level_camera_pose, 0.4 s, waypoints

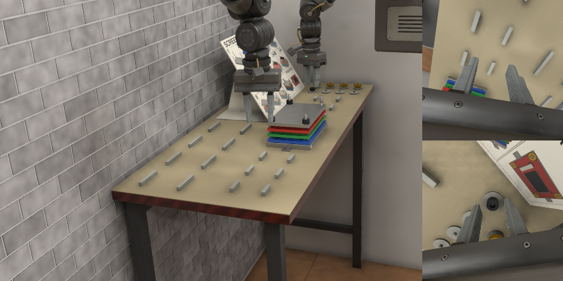R 336 533 1986, 0 100 0, -57 0 82, 35. L 86 427 1297, 0 100 0, -97 0 26, 44. Base. Camera 569, -3 35 94, 100 9 0
R584633746500600500443500582035 L522607574500600500403500526044 B500500500

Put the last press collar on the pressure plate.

R584638746500600500443500582035
